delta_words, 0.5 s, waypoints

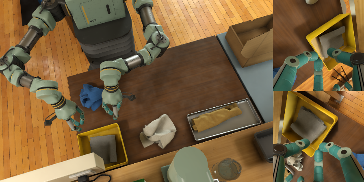R -337 987 296, 28 91 -31, -18 36 91, 16, tips 0 -28 147, 8 5 147, -9 5 147. L -179 986 344, -8 91 -41, 33 -37 -87, 16, tips 0 28 147, 8 -5 147, -9 -5 147. Base. Camera 1953, -7 91 42, 100 7 0

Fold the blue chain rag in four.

R left 13 down 36 away 97 tipaway 14 ccw 12 tipleft 15 close 1t500500500i500500500m500500500 L left 1 down 32 away 102 tipaway 17 ccw 15 tipleft 13 open 1t500499500i500500500m500500500 B500500500
